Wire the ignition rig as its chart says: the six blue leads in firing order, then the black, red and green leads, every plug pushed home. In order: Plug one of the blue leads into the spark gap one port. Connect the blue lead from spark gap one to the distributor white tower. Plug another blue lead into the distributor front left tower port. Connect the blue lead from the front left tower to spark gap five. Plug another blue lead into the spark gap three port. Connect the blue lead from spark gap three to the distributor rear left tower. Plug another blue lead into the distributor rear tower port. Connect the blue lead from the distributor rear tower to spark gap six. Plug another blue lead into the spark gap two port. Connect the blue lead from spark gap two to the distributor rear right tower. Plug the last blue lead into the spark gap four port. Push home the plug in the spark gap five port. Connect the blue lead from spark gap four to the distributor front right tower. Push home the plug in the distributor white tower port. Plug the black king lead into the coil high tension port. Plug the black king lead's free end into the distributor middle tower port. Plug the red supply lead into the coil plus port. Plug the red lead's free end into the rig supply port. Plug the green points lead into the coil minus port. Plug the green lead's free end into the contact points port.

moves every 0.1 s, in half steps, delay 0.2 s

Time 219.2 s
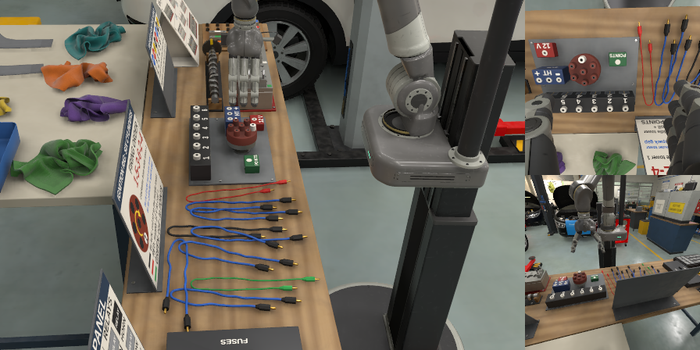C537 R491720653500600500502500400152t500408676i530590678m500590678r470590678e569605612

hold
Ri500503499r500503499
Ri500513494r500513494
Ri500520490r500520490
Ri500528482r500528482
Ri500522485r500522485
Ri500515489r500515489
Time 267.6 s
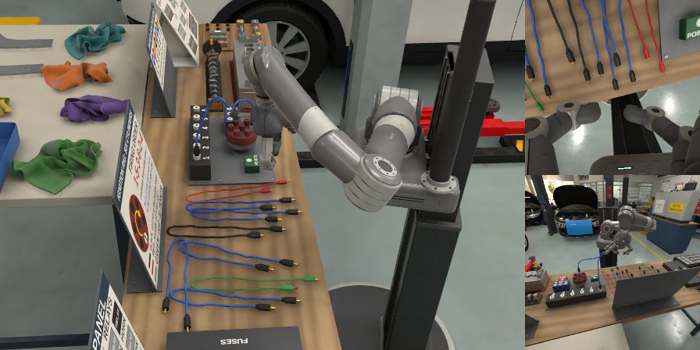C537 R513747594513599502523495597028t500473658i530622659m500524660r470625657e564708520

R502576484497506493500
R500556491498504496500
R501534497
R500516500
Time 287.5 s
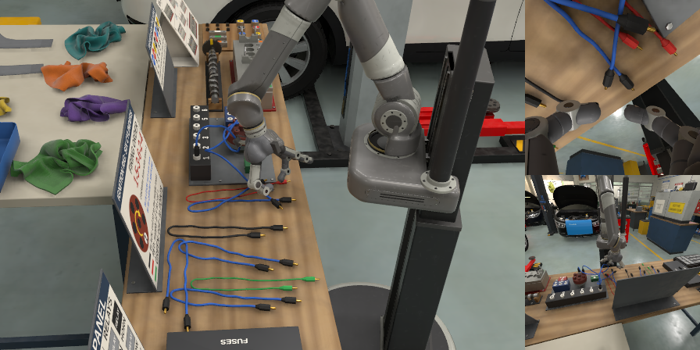C537 R517775605536592488564484575028t500473658i530625657m500525660r470623659e547630623

R499544507481506482500
R501542506485504487500e454554545
R502536504e469542534
R499530503497502499500e481526517
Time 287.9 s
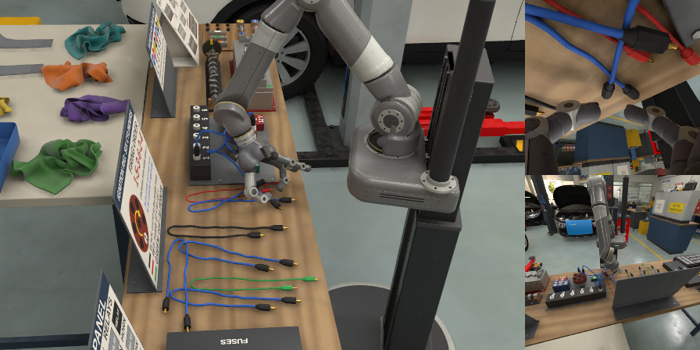C537 R516785606549582472565487575028t500473658i530625657m500525660r470623659e532643634

R500520500
R500510500
R502504499500500500500
hold
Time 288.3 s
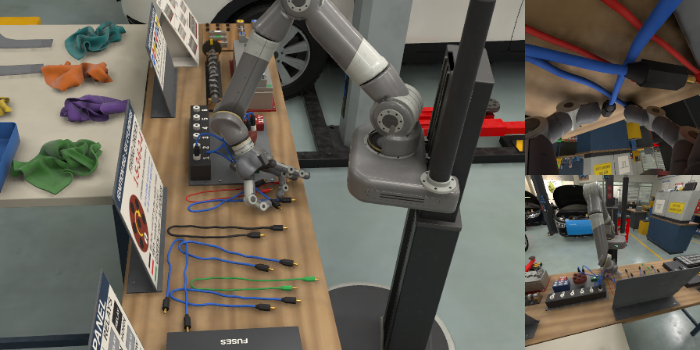C537 R516791606552579468566487574028t500473658i530625657m500524660r470623659e527649639

R502502499
hold
Rt500504500m500497501r500502498
Rt500505500m500496501
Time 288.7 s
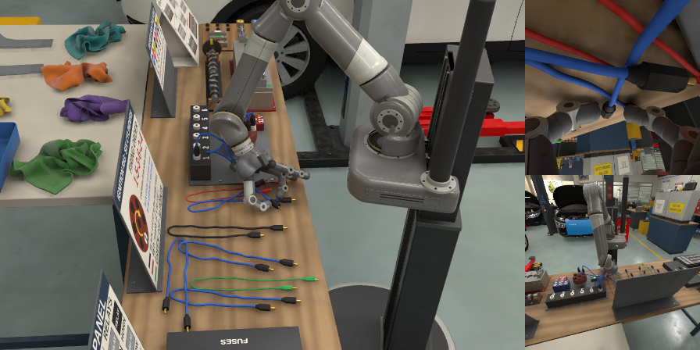C537 R516791607552579468566487574027t500473658i530625657m500524659r470623659e527650639

hold
Rt500504500m500496501
Rt500503500m500496501
Rt500498500m500496501
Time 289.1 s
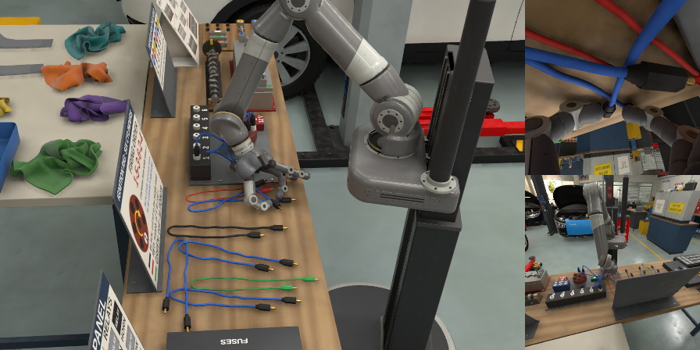C537 R517791607552579468566487574021t500477658i530625657m500522659r470622659e527650639

Rm500495500
hold
Rm500495500
hold
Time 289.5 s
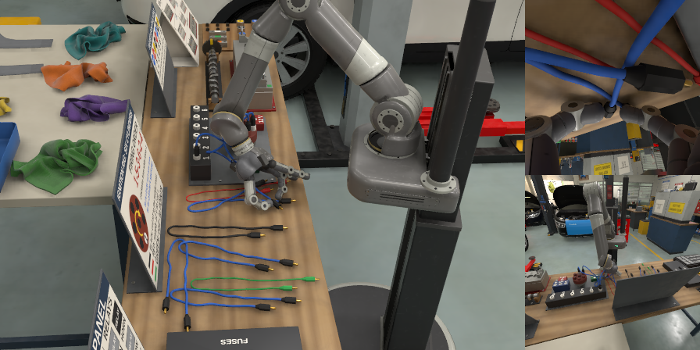C537 R517791607552579468566487574018t500477658i530625657m500519660r470622659e527650639

Rm500496500
Rm500496500
Rt500503499i500499500m500498499
Rt500508497i500496504m500491495r500499500
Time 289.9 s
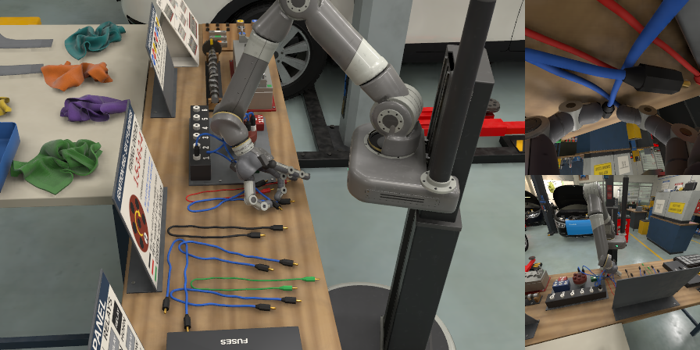C537 R517791607552579468566487574016t500476658i530625657m500515660r470622659e527650639

R500502500t500514494i500493506m500482490r500496503
Rt500517492i500492506m500477485r500493505
R500500500i500491507m500478486r500494505
R500496500t500516492i500493506m500477486r500496503
